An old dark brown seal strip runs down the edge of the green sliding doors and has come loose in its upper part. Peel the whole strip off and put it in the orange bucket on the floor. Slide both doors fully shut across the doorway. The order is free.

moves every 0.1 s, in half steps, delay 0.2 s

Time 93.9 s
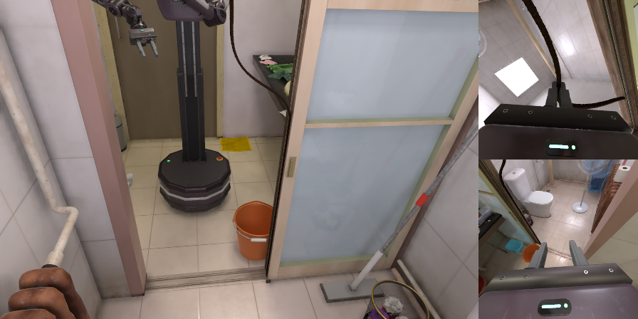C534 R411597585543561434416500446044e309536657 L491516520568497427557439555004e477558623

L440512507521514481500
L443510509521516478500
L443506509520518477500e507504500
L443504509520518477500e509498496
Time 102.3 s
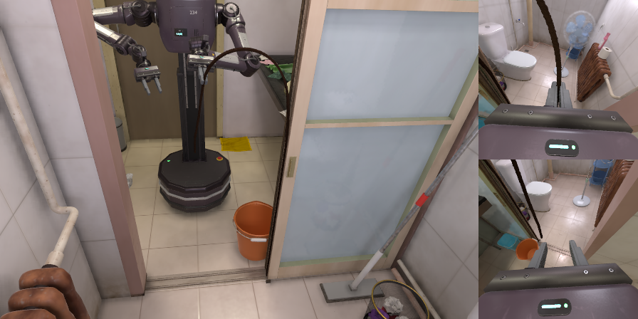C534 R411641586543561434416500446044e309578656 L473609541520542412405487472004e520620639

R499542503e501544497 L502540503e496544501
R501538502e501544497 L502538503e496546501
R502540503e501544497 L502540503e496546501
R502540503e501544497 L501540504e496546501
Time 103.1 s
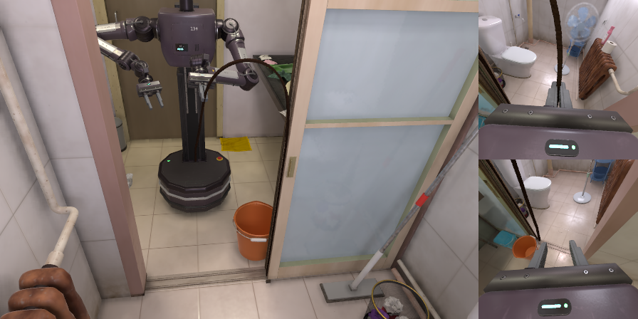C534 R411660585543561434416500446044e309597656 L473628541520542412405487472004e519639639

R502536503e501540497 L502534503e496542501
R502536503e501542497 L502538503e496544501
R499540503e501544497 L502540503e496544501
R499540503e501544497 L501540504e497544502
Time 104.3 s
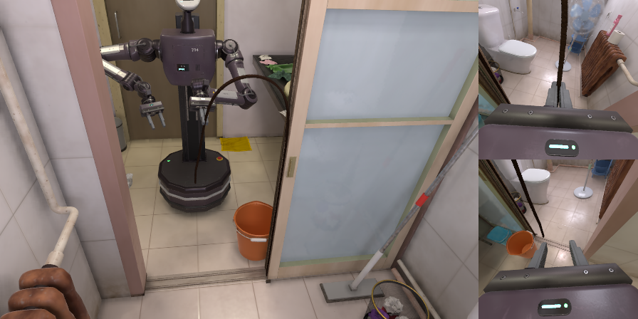C534 R411686585543561434416500446044e309623656 L473655541520542412405487472004e519665639

R502536503e501540497 L501536502e497542499
R501532502e500540500 L501532502e498540497
R501526502e500536500 L502526503e497536495
R501520504e500526500 L501518504e496526498
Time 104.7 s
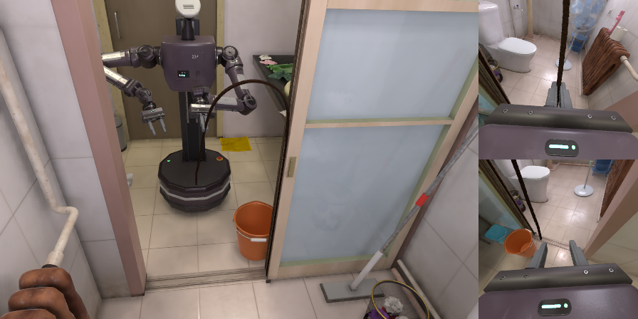C534 R411694585543561434416500446044e309632656 L473663541520542412405487472004e520674639

R501510502e501516497 L499510503e496516501
R502506503e501510497 L501506502e497510502
Le497508502
L502500503
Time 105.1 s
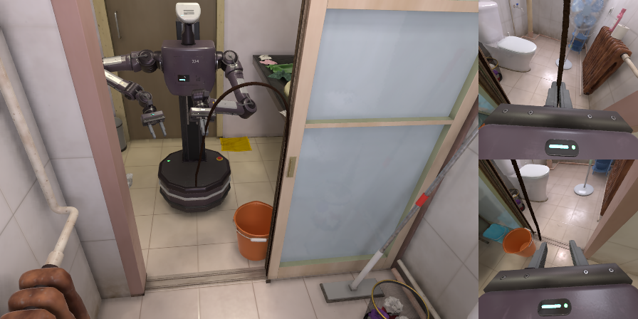C534 R411697585543561434416500446044e309636656 L473665541520542412405487472004e520677638

hold
hold
hold
hold
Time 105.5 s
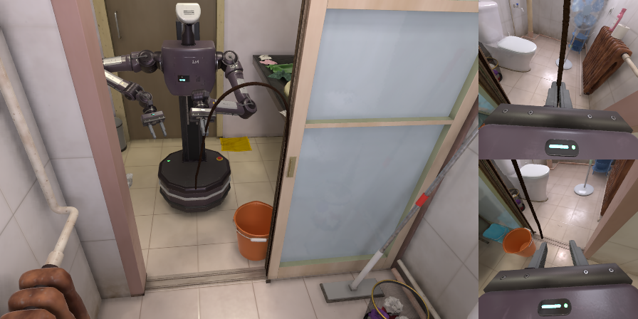C534 R411697586543561434416500446044e309636656 L473666541520542412405487472004e520677638

hold
hold
hold
hold
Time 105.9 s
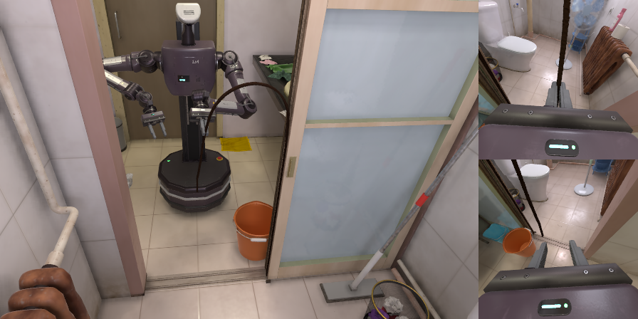C534 R411697586543561434416500446044e309636656 L473666541520542412405487472004e520677638

hold
hold
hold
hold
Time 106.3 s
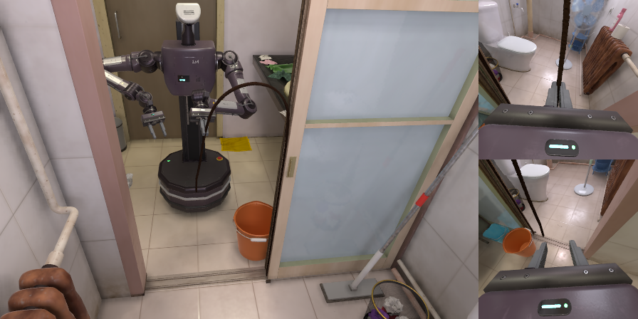C534 R411697586543561434416500446044e309636656 L473666541520542412405487472004e520677638

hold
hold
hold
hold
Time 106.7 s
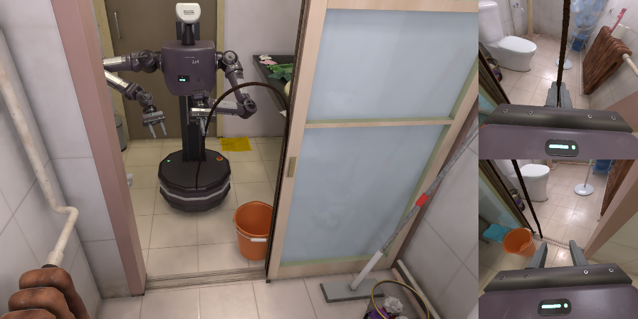C534 R411697586543561434416500446044e309636656 L473666541520542412405487472004e520677638

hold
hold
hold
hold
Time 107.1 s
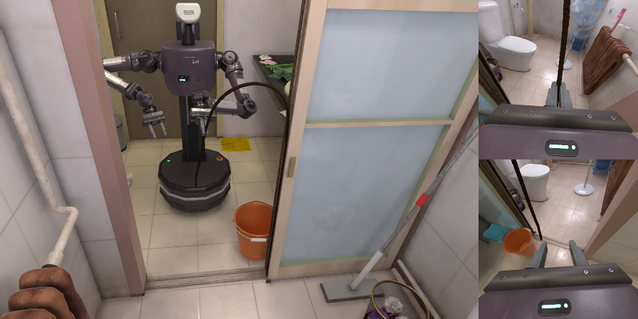C534 R411697586543561434416500446044e309636656 L473666541520542412405487472004e520677638

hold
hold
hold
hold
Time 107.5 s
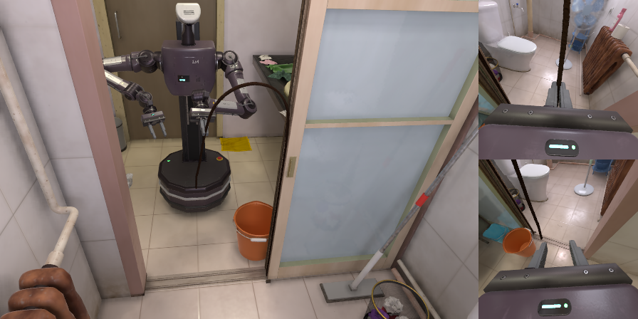C534 R411697586543561434416500446044e309636656 L473666541520542412405487472004e520677638

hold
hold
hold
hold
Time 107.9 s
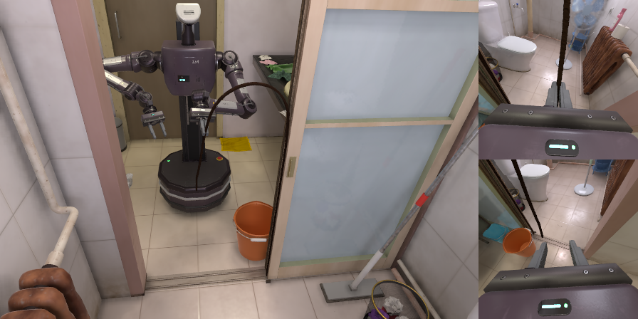C534 R411697586543561434416500446044e309636656 L473666541520542412405487472004e520677638

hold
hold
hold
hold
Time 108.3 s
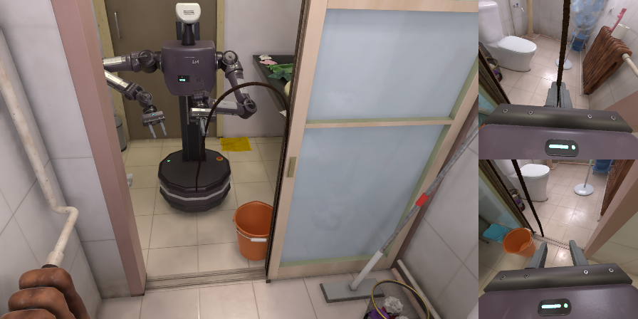C534 R411697586543561434416500446044e309636656 L473666541520542412405487472004e520677638

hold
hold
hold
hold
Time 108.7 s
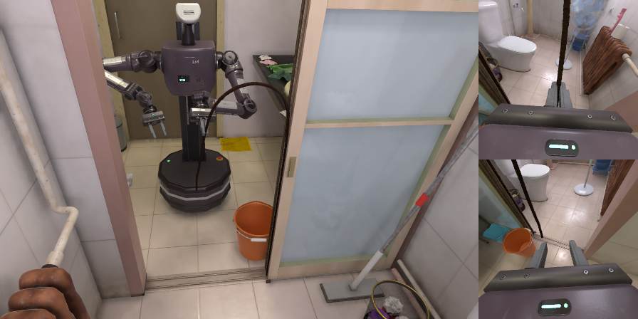C534 R411697586543561434416500446044e309636656 L473666541520542412405487472004e520677638

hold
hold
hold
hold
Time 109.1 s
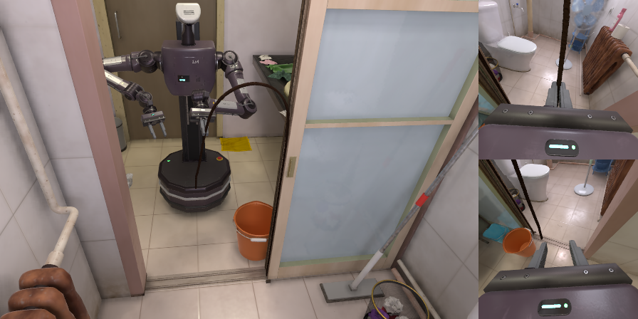C534 R411697586543561434416500446044e309636656 L473666541520542412405487472004e520677638

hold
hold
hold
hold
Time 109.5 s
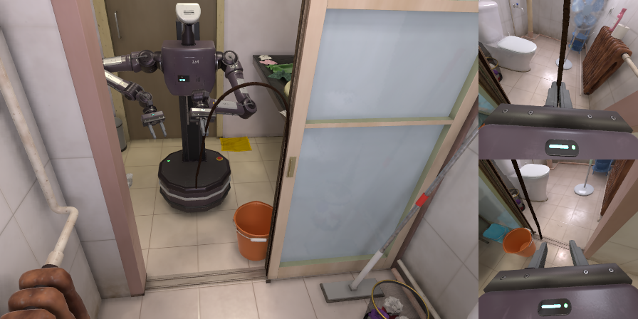C534 R411697586543561434416500446044e309636656 L473666541520542412405487472004e520677638

R509498499 L511500505
R521498498 L523502509501500497500
R539498493503504501500 L542504512e528510527
R555500492506506498500 L559506516501498497500e538514542
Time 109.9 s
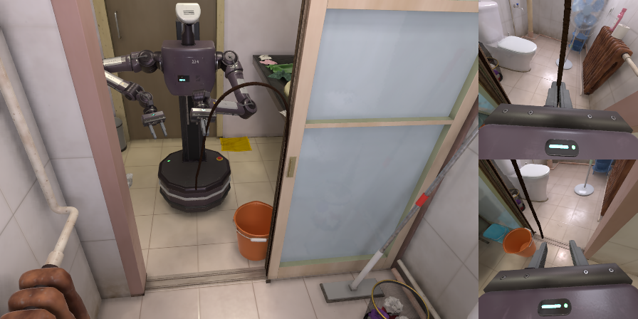C534 R413697585543561434416500446044e310638654 L475666542521542412405488472004e521678640

R569500487506506498500 L574510520503498498500e539524554
R576500487506506498500 L582510522503498498500e535530563
R580498487506506498500 L585510522502496496500e527530569
R580496487506506498500 L585510522502496496500e517530568
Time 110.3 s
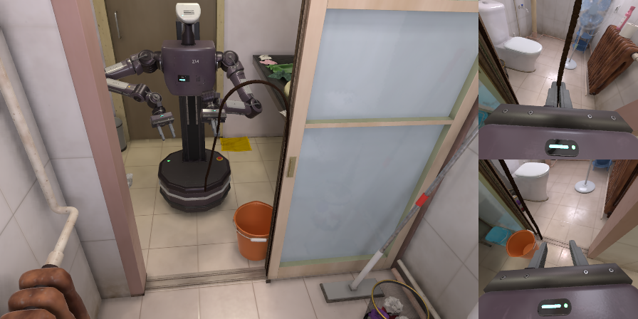C534 R427698582541564435414504450044e320651638 L490668545523544413405490470004e530683651

R580498487506508498500e598542419 L586510524504498495500e509530567
R580498487506508498500 L585510522504498495500e493534561
R580498487506506498500 L585510522502496496500e484532554
R580500487508506497500 L585510522502496496500e478530546
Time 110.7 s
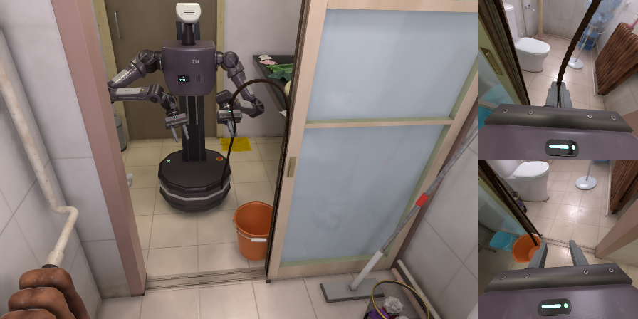C534 R445697578538566436411507455044e341661620 L509671550526545415406493468004e532690666

R580498487508506497500 L585510522502496496500e479524541
R576498487506506498500 L585510522502496496500
R570498489506506498500 L585508522504496495500
R559498491503506498500 L582508522504496495500e481512515
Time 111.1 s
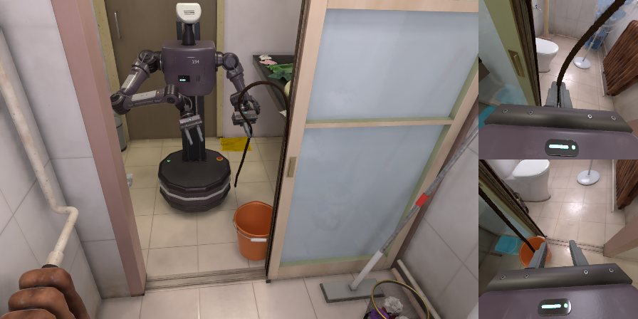C534 R463697575537569438409511459044e362666612 L528674554529546416406496465004e526696676

R542496494502504499500 L574506520502496496500e492506510
R524498496502502499500 L563506518502498496500
R509498499 L542504512
L524500508502498499500
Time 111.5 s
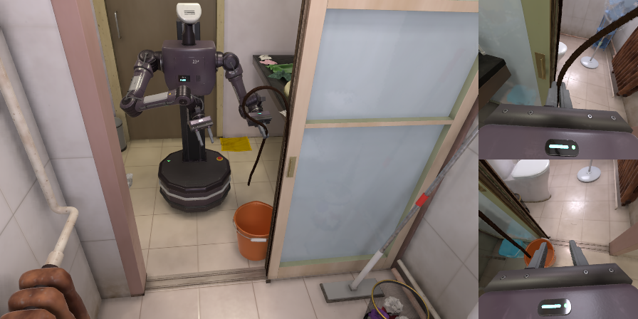C534 R473697573535570438408513463044e374667610 L545676558532547418407499463004e521699679

L512498504
hold
hold
hold
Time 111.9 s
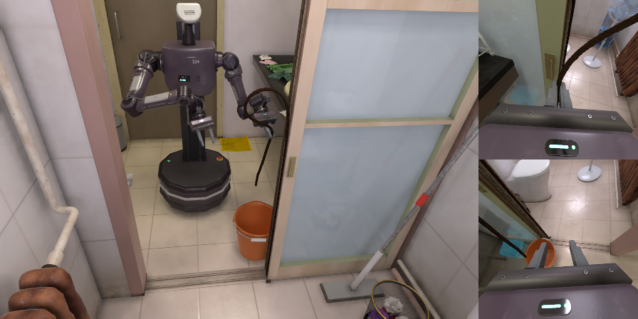C534 R473697573535570438408513463044e374667610 L548676559533547418407500463004e520699678

hold
hold
R497498502 L497496502
R494496502 L496496501
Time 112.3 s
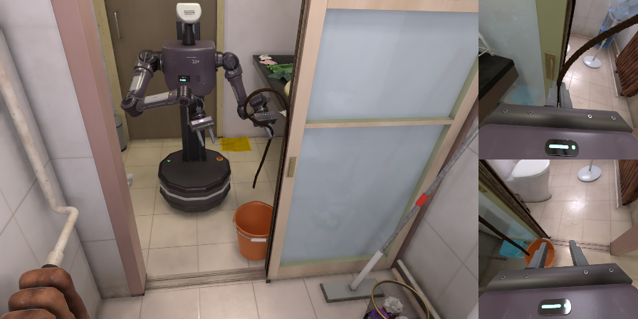C534 R473697573535570438408513462044e374667610 L548676559533547418407500463004e520699678

hold
hold
hold
hold
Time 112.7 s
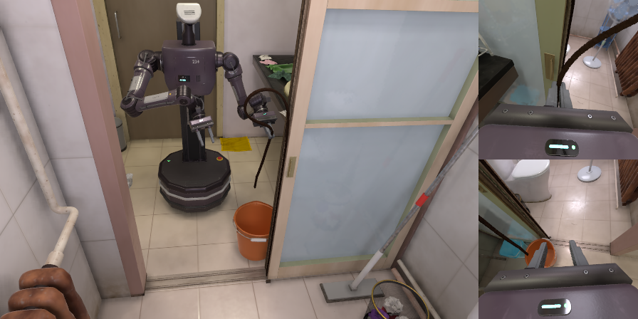C534 R472697573536570438408513462044e374667610 L548676559533547418407500463004e520699678

R498498501
hold
hold
hold
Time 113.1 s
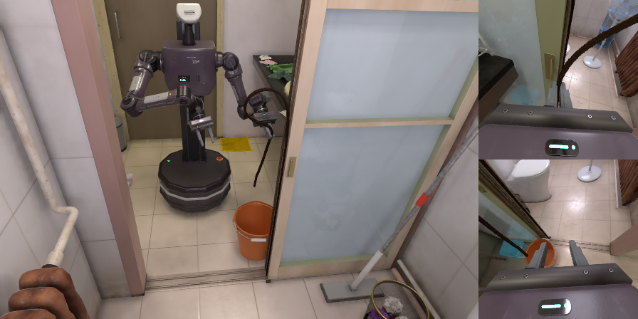C534 R472697573535570438408513462044e374667610 L548676559533547418407500463004e520699678

hold
hold
hold
hold
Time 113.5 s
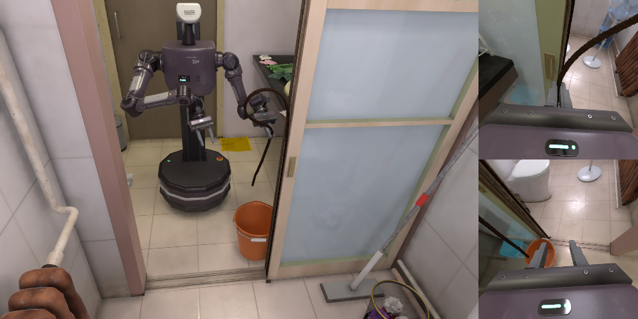C534 R472697573535570438408513462044e374667610 L548676559533547418407500463004e520699678

hold
hold
hold
hold
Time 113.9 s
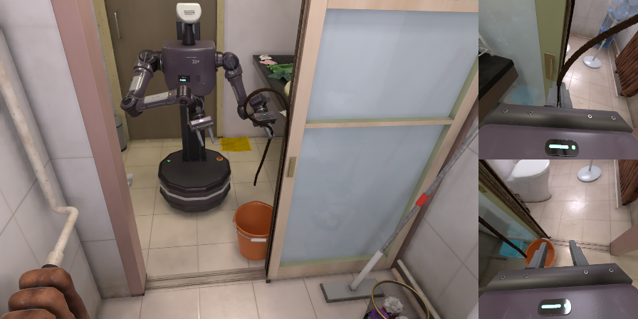C534 R472697573535570438408513462044e374667610 L548676559533547418407500463004e520699678

R498500501 L498500501
R498506501e500506500 L498504501e506504501
R498514501e500514500 L497510502e504512499
R498520501e500522500 L498518501e504520499
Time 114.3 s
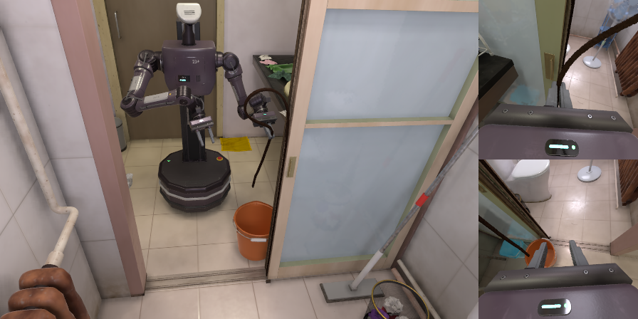C534 R473698573535570438408513463044e374667610 L548677559533547418407500463004e521699679

R497524502e500526500 L498524501e504526499
R497530502e500532500 L498530501e503532498
R498536501e500536500 L498534501e504536499
R498542501e497538499 L499540503e507538503
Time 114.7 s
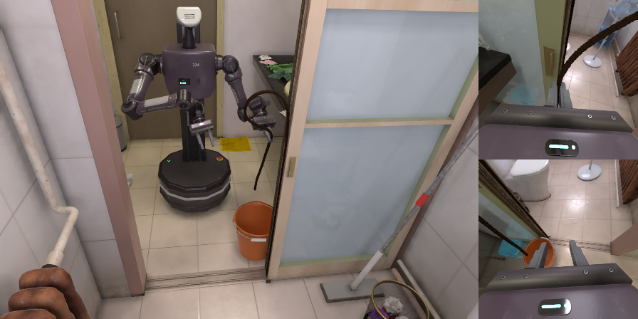C534 R472704573535570438408513463044e373673610 L548683559533547418407500463004e521705679

R498546501e496540501 L499546503e507538507
R499546503e496540501 L498546501e507538507
R498540501e497538499 L498540501e507538503
R498534501e502538499 L499536503e503538498
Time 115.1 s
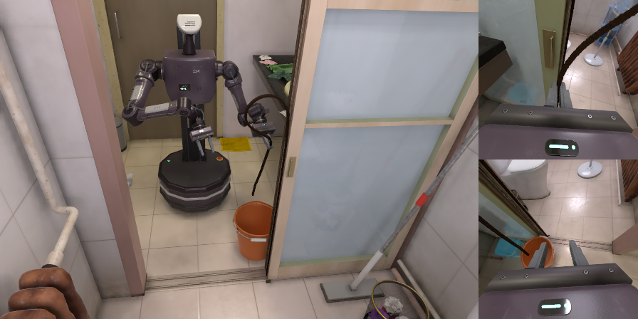C534 R472714573535570438408513463044e373682610 L548693559533547418407500463004e521714680

R498534501e502540499 L499534503e501540497
R499538503e500540500 L498536501e502540499
R498538501e500538500 L498538501e504538499
R498540501e499538498 L498540501e506538501
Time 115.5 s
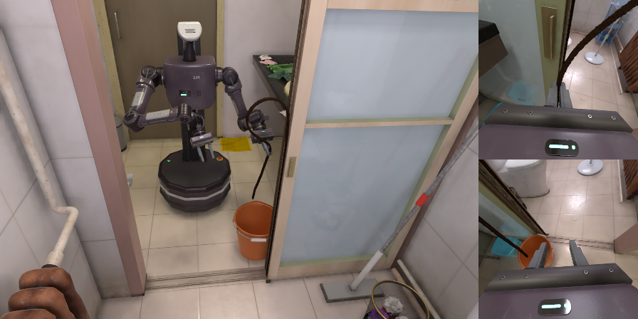C534 R473723573535570438408513462044e373691610 L548702559533547418407500463004e521723680

R498538501e500540500 L498538501e504540499
R498538501e500540500 L498538501e503540501
R499536503e500540500 L498536501e503538501
R497536502e500538500 L499536503e503538501
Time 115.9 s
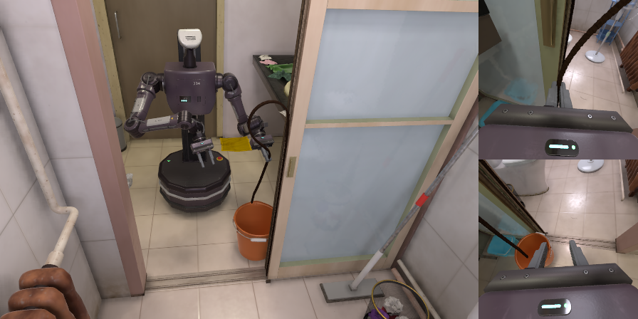C534 R472732573535570438408513463044e373700610 L548711559533547418407500463004e522731680

R498536501e500538500 L499534503e503538498
R498536501e502538499 L498534501e503538498
R498536501e502538499 L498536501e503538498
R498540501e499540498 L498540501e504538502
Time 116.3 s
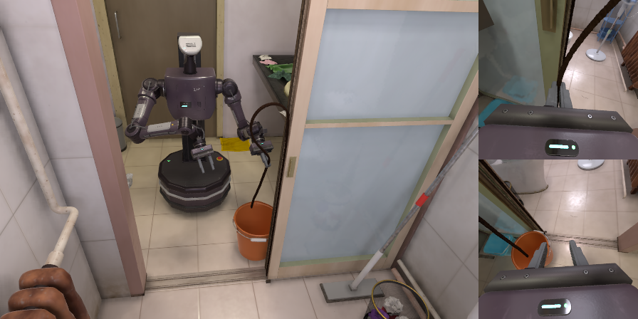C534 R472741573535570438408513463044e373708610 L548719559533547418407500463004e522740680

R498540501e500540500 L499540503e504538502
R498538501e500540500 L498538501e503538501
R499536503e500538500 L498534501e504538499
R499538503e502538499 L498536501e504538499
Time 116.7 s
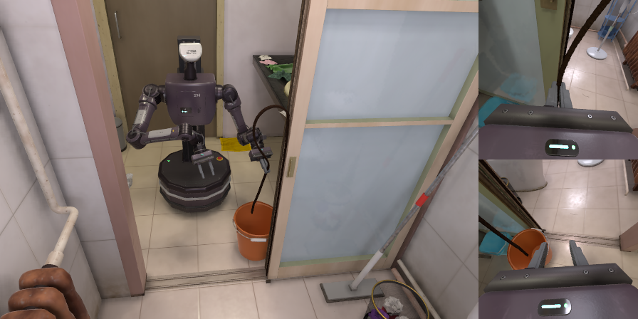C534 R472749573535570438408513463044e373717610 L548729559533547418407500463004e522749680

R498538501e502540499 L499536503e502540499
R498540501e500540500 L498538501e503540501
R498538501e500540500 L498538501e503538501
R498536501e500538500 L500536500e503538501
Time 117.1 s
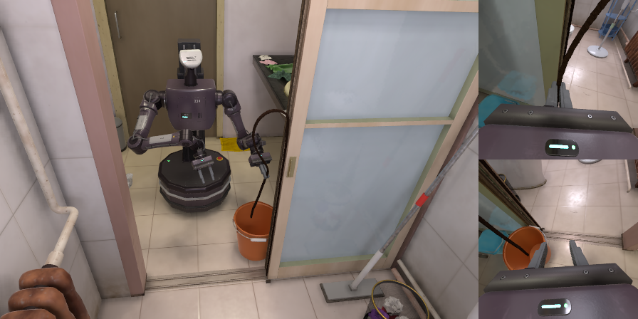C534 R472758573535570438408513463044e373726610 L548737559533547418407500463004e522758680

R498534501e502536499 L501534502e502538499
R498538501e500538500 L499536503e503538501
R500536500e500540500 L498536501e503538501
R498538501e500538500 L498538501e504538499
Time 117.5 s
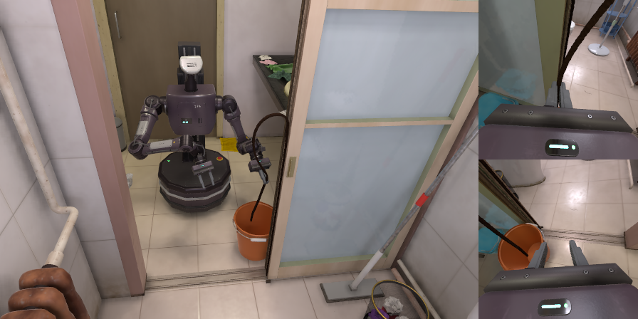C534 R472767573535570438408513462044e373735610 L548746559533547418407500463004e521766680

R498538501e500538500 L498538501e504538499
R498538501e500540500 L498538501e503538501
R498536501e502538499 L500536500e502538499
R498538501e502538499 L500536500e503538501
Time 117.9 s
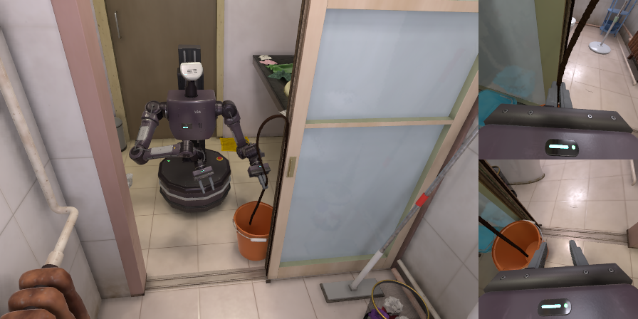C534 R472776573535570438408513463044e373743610 L548755559533547418407500463004e522775680

R500536500e502538499 L498534501e502538499
R500538500e500540500 L498536501e503538501
R499538503e500540500 L499538503e504538502
R498536501e500540500 L501536502e503538501
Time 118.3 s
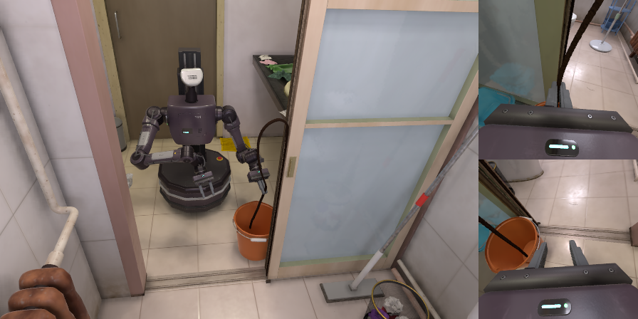C534 R472784573535570438408513463044e373752610 L548763559533547418407500463004e521784680

R498536501e500538500 L500534500e503538501
R498534501e502538499 L498534501e502538499
R498530501e503538498 L498530501e499540496
R500522500e508536497 L498522501e496538491
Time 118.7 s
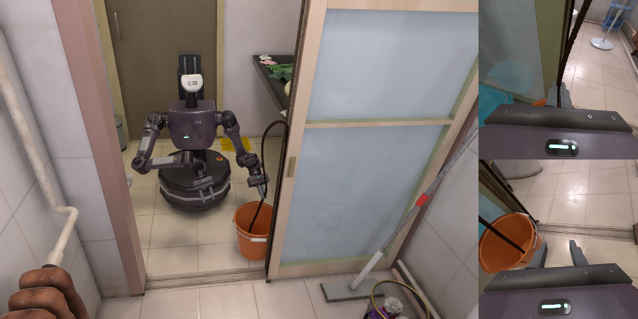C534 R472793573535570438408513463044e373761610 L548772559533547418407500463004e522792680

R500516500e504526499 L500516500e498526494
R498512501e502514499 L501510502e503512501
Le505504504
hold
